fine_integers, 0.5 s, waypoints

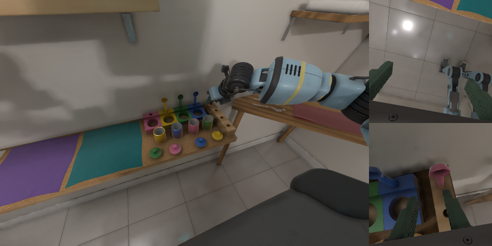R 637 -324 90, 58 0 -81, -1 -100 -1, 38. L 353 352 240, 0 0 -100, 0 -100 0, 110. Base. Head -20 46. Camera 225 -28 441, 65 -24 -72, -35 -94 0
63745,-32376,8970,-29902,247,-9616,3805,35338,35169,23958,31413,12,5,11000,0,0,0,-3524,8003

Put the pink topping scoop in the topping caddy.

67498,-34432,6736,-29929,371,-9607,3805,35353,35172,23954,31419,12,2,11000,-6,16,3,-3522,8001
